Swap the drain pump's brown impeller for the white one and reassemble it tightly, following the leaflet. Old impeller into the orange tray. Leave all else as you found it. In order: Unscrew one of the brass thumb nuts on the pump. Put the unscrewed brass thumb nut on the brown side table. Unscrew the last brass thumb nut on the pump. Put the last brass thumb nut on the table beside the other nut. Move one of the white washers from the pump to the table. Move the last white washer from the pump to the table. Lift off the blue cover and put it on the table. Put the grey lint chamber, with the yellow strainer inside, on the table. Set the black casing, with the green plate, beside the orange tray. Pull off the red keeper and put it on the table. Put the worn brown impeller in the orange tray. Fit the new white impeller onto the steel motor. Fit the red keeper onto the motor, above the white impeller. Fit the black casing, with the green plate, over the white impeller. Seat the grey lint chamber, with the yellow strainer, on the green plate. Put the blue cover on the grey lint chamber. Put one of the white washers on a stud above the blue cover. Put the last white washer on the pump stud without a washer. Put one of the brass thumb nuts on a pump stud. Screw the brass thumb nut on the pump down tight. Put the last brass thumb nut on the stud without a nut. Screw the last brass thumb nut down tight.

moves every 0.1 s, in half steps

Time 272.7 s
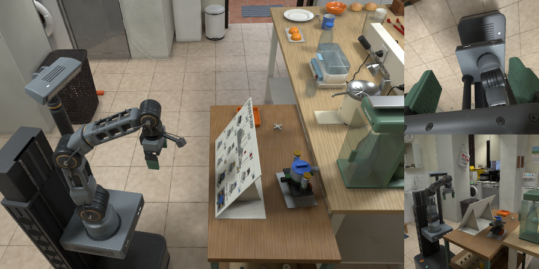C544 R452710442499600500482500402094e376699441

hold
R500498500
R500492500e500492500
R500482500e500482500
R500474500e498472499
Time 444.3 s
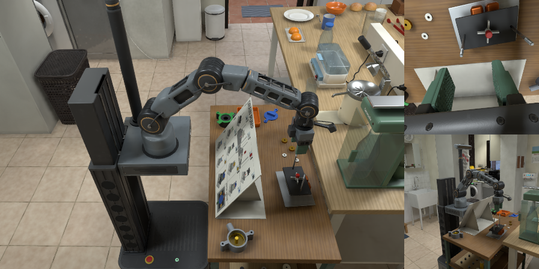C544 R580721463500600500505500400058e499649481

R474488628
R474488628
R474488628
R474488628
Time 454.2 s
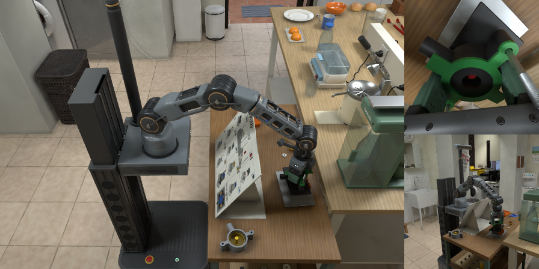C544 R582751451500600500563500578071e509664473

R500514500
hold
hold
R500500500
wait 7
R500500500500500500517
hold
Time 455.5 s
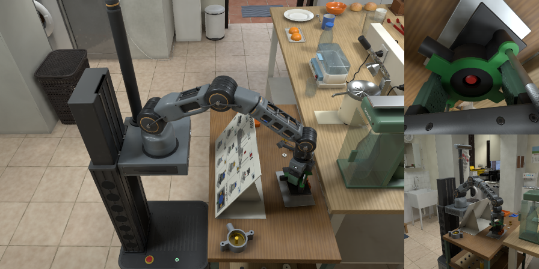C544 R582752451500600500563500578071e509664473

hold
hold
hold
hold
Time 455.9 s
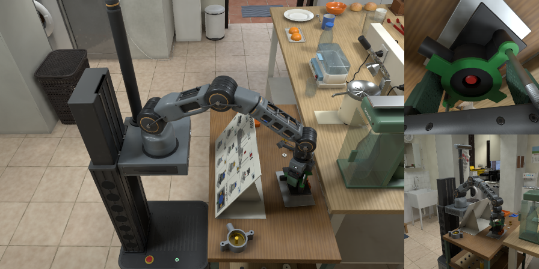C544 R582752451500600500563500578088e509664473

hold
hold
R500476500
R499452502
R499436502
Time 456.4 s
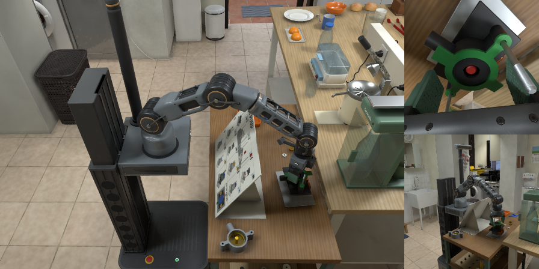C544 R582746451500600500563500578088e508662473

R500432500
R500430500
R498430499
R497434493
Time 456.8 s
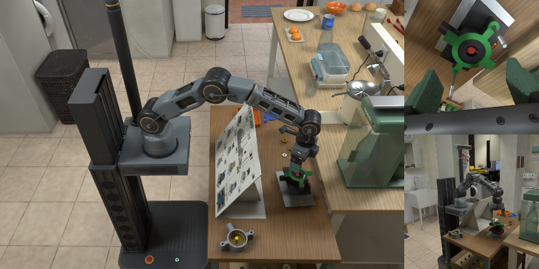C544 R582731451500600500563500578088e505657474

R496442483
R492462453
R486482421
R482494392
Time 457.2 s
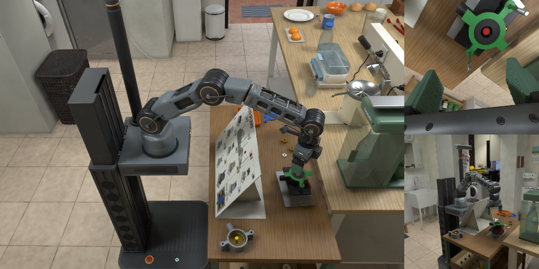C544 R580724438500600500563500578088e503656470

R480498377
R473500373500504500500
R466504373500508500500
R453514383500518500500
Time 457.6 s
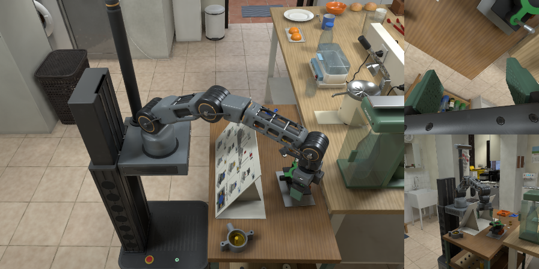C544 R574724412500600501566500575088e502664458

R435526396500530500500
R415540417498544499500
R401550440498556499500
R393558464500566500500
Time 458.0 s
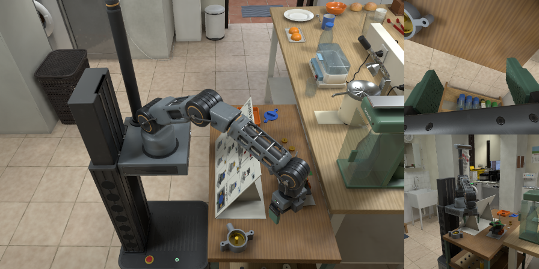C544 R555734396501600500588499548088e495661450

R389562478500570500500
R386564486499570502500
R387564488499568502500
R394562488500568500500
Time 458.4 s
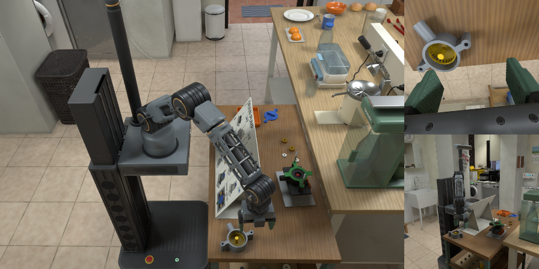C544 R531747393500600500600500498088e484653448

R406560488500562500500
R434556492500548500500
R466550498502534501500
R489532498502518501500
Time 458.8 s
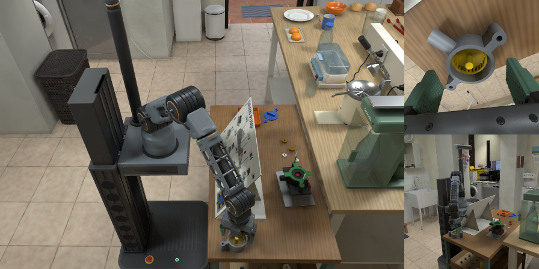C544 R519759392500600501594500466088e480653444

hold
hold
hold
hold
hold
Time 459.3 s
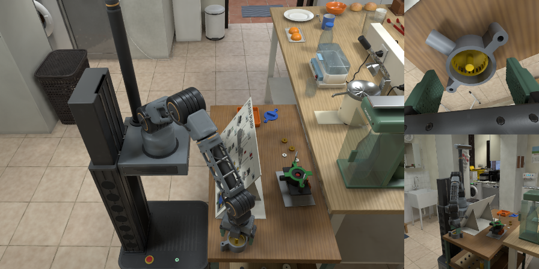C544 R519759392500600500594500466088e480654443

R500514500
R500528500
R500534500
R500528500
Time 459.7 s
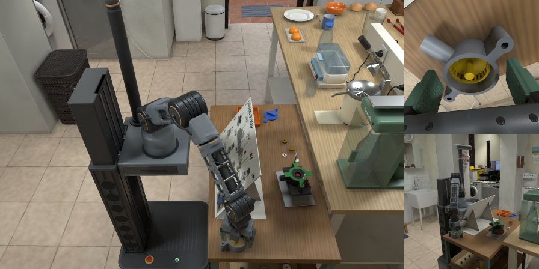C544 R519764392500600501594500466088e482656442

R499518502
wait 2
R500500500500500500460
R500500500500500500460
R500500500500500500460
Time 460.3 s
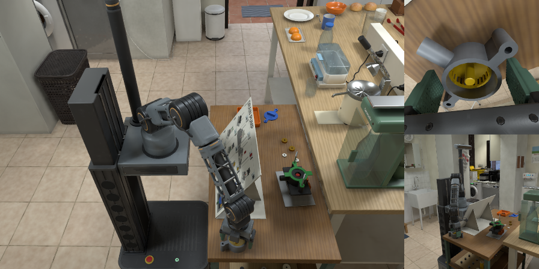C544 R519766392500600500594500466088e482657441

hold
R500500500500500500460
R500500500500500500460
R500500500500500500490
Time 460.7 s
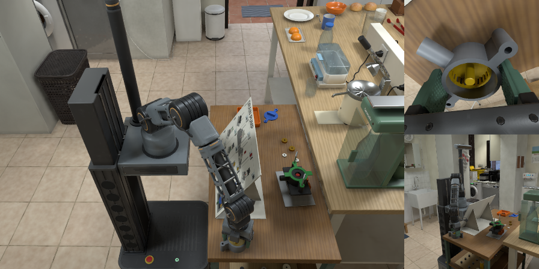C544 R519766392500600500594500466071e482657441

R500500500500500500490
R500500500500500500490
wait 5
R506472499
R515444498
R541422495
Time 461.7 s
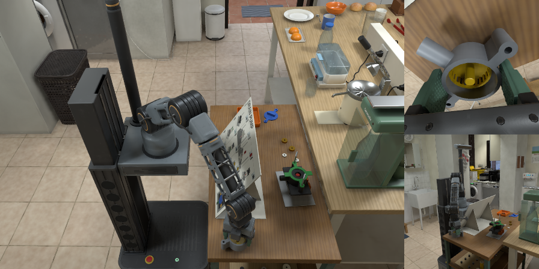C544 R521760391500600500594500466071e481655443

R565416491
R583410488
R587410488
R586410490
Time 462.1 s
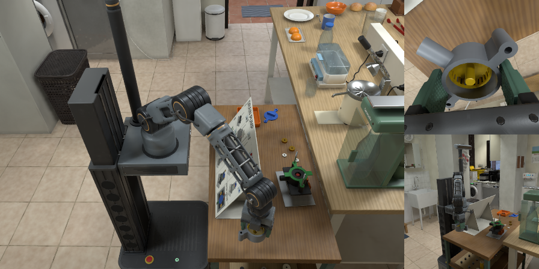C544 R534744389500600500594500466071e485655446

R587410493500504500500
R589414508500516500500
R590424530498532499500
R585438560499552497500
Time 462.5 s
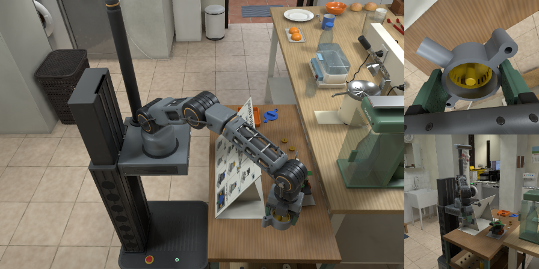C544 R555724391500600500589500455071e493662448

R575454584501570498500
R561474602501584498500
R552488613501592498500
R545496617503594499500
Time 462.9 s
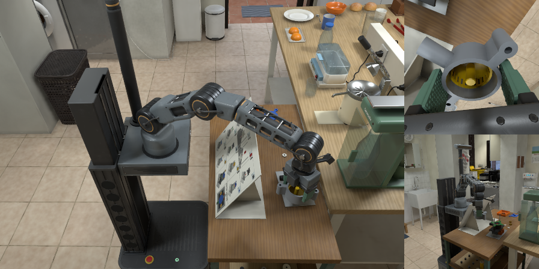C544 R569718411500600499550499413071e498658457

R541500620503596499500
R541502620503596499500
R540502617501594498500
R535502609502590501500
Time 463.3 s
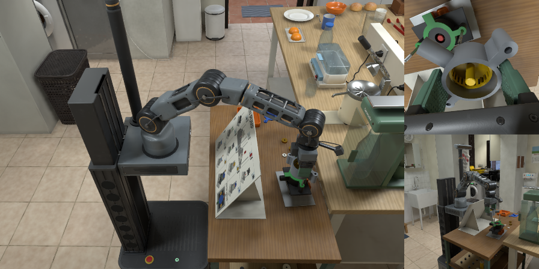C544 R578718436500600500482500402071e500654469

R530506592502578501500
R521516560501562498500
R511526531501544498500
R504520509503524499500
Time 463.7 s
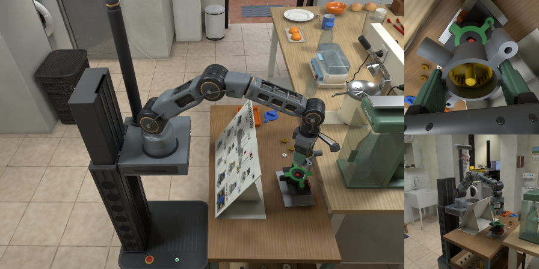C544 R583720450500600499442500418071e503654475

hold
hold
R498498499
hold
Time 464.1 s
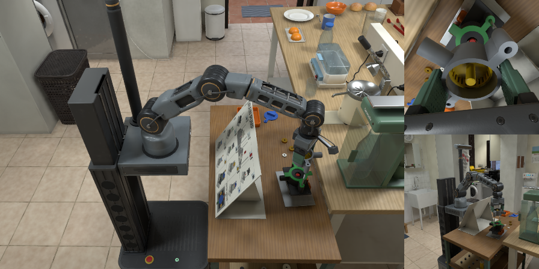C544 R583722450500600501437500422071e503655474

R498504499
R498508499
R500510500
R500510500
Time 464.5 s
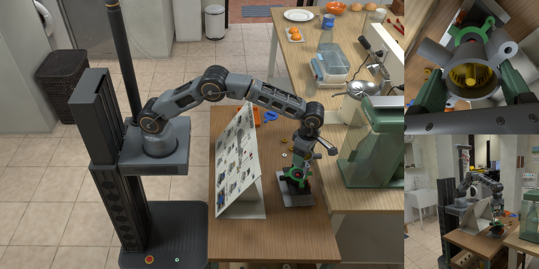C544 R583724450500600500437500422071e503655474

R500510500
R498512499
R500512500
R500510500
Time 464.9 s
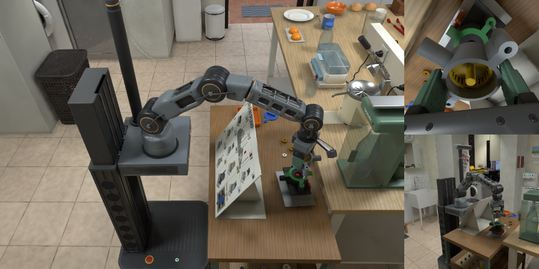C544 R583727450500600501437500422071e504656474

hold
hold
hold
R500524500
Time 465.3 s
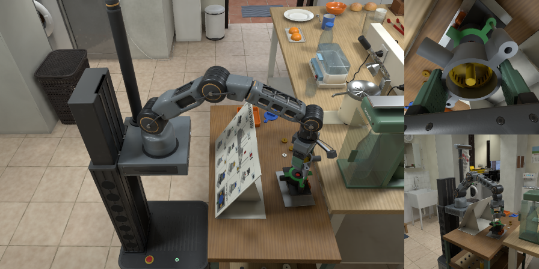C544 R583727450500600500437500422071e504656474

R500550500
R500564500
R500556500
R500544500
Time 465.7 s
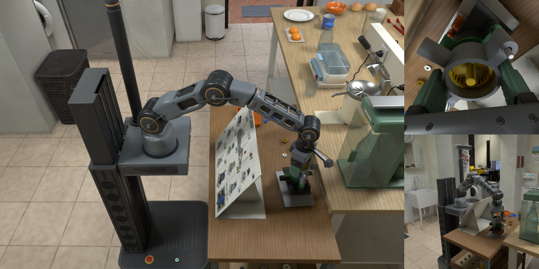C544 R582740450500600501437500422071e506659473

R500528500
R500514500
hold
R500504500500500500500
hold
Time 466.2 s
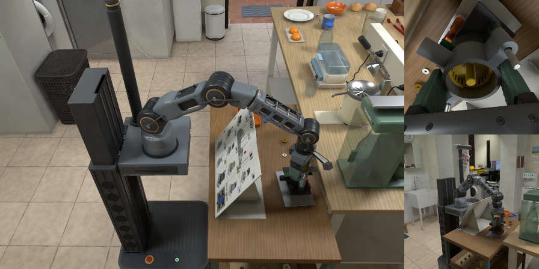C544 R582742450500600500437500422071e507660473

R500500500
hold
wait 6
R500500500500500500517
hold
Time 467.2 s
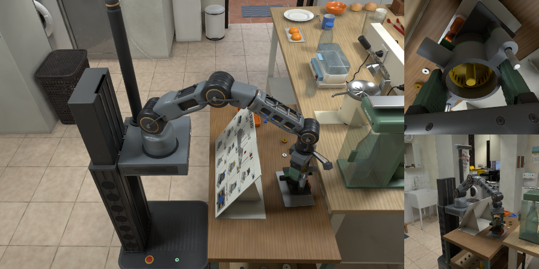C544 R582742450500600500437500422071e507660473

hold
hold
hold
hold
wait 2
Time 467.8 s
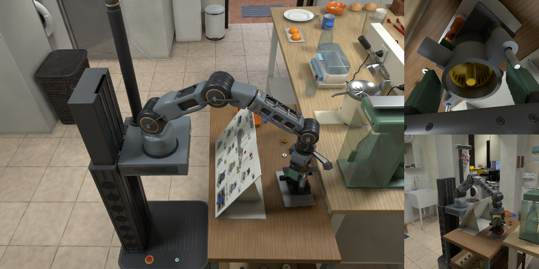C544 R582742450500600500437500422088e507660473

R500478500
R500454500
R500436500
R499436502500500500460
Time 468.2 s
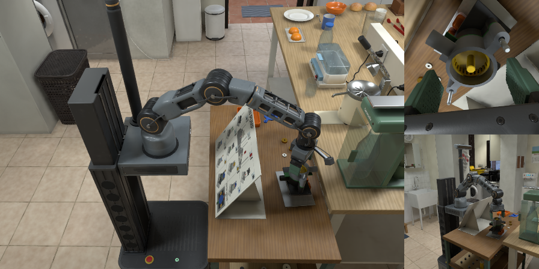C544 R582734450500600500437500422088e505658474

R497446512500500500460
R492464528500500500460
R486494557
R481518587
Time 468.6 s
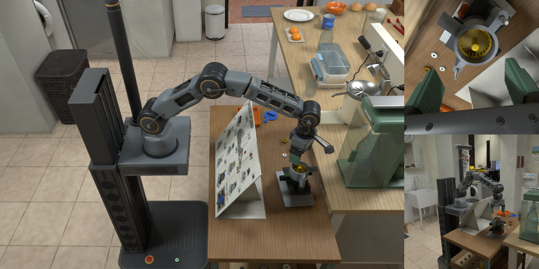C544 R581726457500600500437500422080e502652477

R477532608500498500460
R475534616500498500460
R473536620500498500464
R473536620
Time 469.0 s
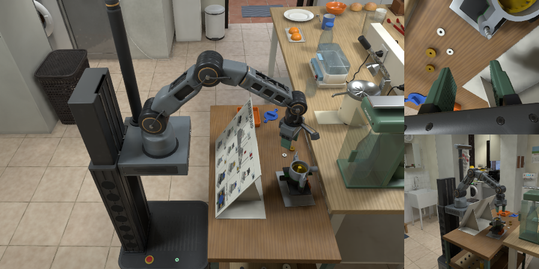C544 R576734480500600499438500422044e499647487

R476536622
R481536620502500501500
R488536622
R493536621
